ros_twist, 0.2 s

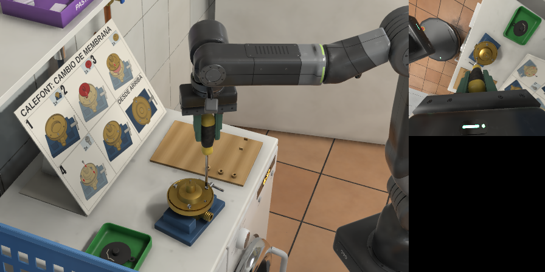R 483 -222 243, 0 0 -100, 96 -27 0, 29. Camera 923 725 1152, -31 -68 -66, -91 40 1

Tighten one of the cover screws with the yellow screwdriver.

twist: {linear: {x: 0.001, y: 0.002, z: -0.012}, angular: {x: 0.00, y: 0.00, z: 1.31}}
gripper: {position: 0.019}
